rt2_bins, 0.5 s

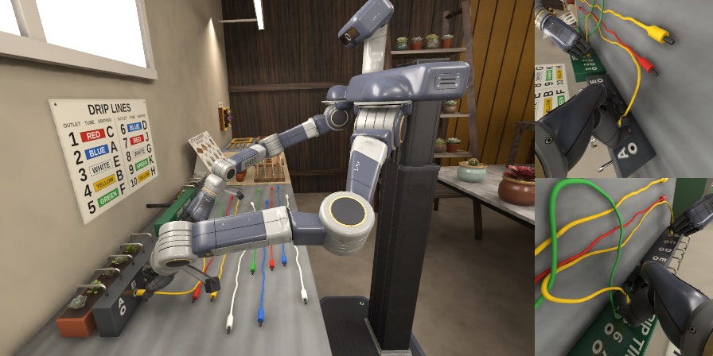R 651 52 35, 67 -23 -71, 0 95 -31, 0, tips 18 35 107, 19 54 108, 7 44 74, -10 40 66, -21 39 60. L 650 371 35, 67 13 -73, 0 99 17, 0, tips 18 -35 107, 19 -54 109, 7 -44 74, -10 -40 66, -21 -39 60. Base. Camera 347 846 458, 3 -95 -30, -100 -2 -4

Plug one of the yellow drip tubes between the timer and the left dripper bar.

0 137 126 128 128 128 128 253 128 137 123 130 120 123 128 128 123 128 128 123 129 128 125 137 128 128 128 128 128 255 129 120 123 130 135 123 128 128 124 128 128 124 129 128 125 128 128 128
